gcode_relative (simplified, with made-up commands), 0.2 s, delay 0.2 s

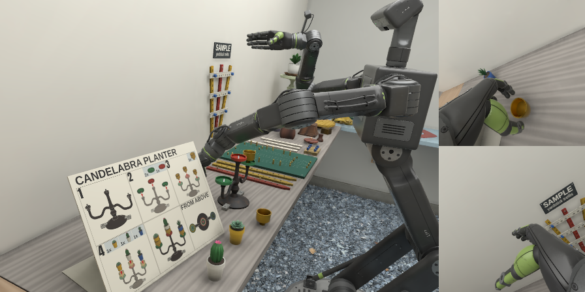R 505 -122 570, 62 75 -23, 78 -61 13, 96, tips 15 -12 123, 21 106 124, 4 106 125, -13 107 122, -28 104 102. L 625 255 62, -1 1 -100, -97 -24 1, 62, tips 15 -8 124, 24 -85 125, 6 -85 126, -10 -40 66, -21 -39 59. Base. Camera 296 1258 545, 22 -93 -29, -96 -26 9

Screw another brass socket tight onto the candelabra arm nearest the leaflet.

T2 G91 G1 X0.1 Y-0.9 Z-5.0 A0.0 B0.0 C0.0 S62.4
